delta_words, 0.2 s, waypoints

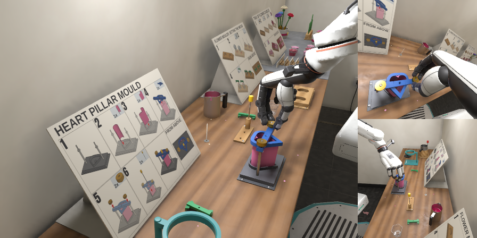R 272 426 812, 0 100 1, -43 -1 90, 15, tips 20 48 175, 34 85 178, 8 85 177, -14 57 89, -30 56 80. Base. Camera 560, 0 46 89, 100 0 0

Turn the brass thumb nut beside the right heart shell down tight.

R right 0 cw 19 close 15t505527490i497483494m500485494r500501496l501501497 B500500500
